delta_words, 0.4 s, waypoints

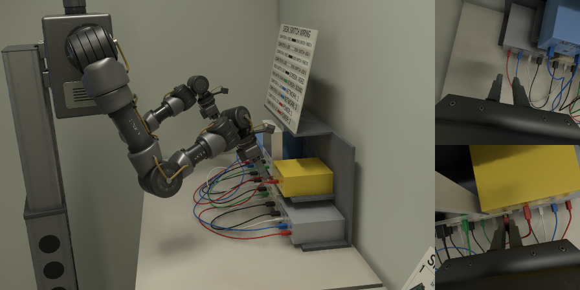R 126 541 1419, 42 91 5, 11 0 -99, 10. L -3 503 1845, 42 91 4, 11 0 -99, 22. Base. Camera 1486, -1 29 96, 100 5 0

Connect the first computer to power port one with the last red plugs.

R right 16 away 2 tipaway 0 close 10 L right 0 B500500500
